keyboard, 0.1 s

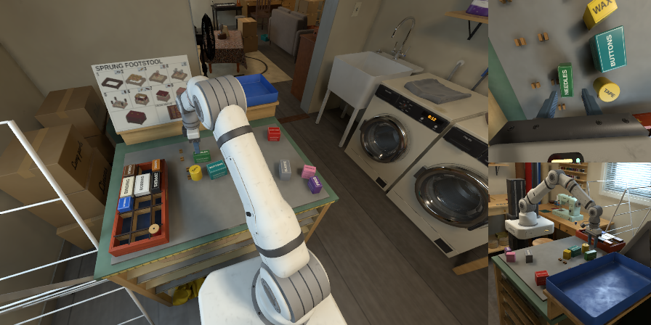R -217 602 659, -1 100 0, 22 0 -98, 47. Base. Camera 715, 0 73 68, 100 0 0

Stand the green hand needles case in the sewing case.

> d2 f3 w2
